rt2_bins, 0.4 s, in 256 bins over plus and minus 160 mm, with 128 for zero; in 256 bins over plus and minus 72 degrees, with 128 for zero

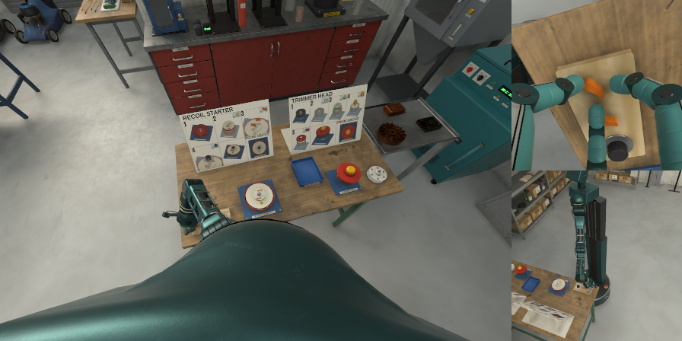R 334 286 33, 0 0 -100, 91 -42 0, 31, tips 0 -24 153, 21 12 153, -20 12 153. Base. Camera 98 6 918, 51 4 -86, 9 -100 0

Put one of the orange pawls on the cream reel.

0 128 128 126 128 128 128 201 128 128 128 128 128 128 128 128 128 128 128 128
